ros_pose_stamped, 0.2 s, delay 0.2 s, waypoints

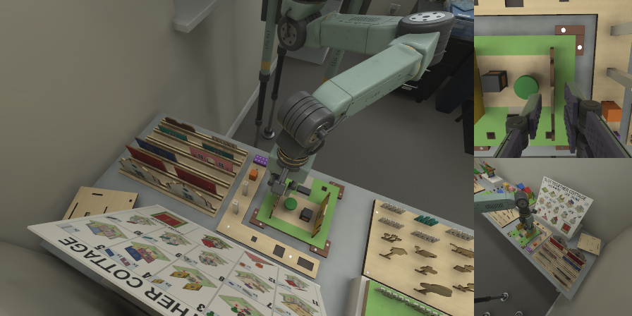R 728 132 94, 1 0 -100, -2 -100 0, 24. Base. Camera 1011 145 621, -50 -24 -83, -43 90 -1
pose: {position: {x: 0.7281, y: 0.1317, z: 0.0936}, orientation: {x: 1.000, y: -0.012, z: 0.004, w: 0.000}}
gripper: {position: 0.0240}
base: {forward: 0.0000, left: 0.0000, turn_left: 0.000}

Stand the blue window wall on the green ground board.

pose: {position: {x: 0.7314, y: 0.0779, z: 0.1136}, orientation: {x: 0.980, y: -0.200, z: 0.004, w: 0.002}}
base: {forward: 0.0000, left: 0.0004, turn_left: 0.000}
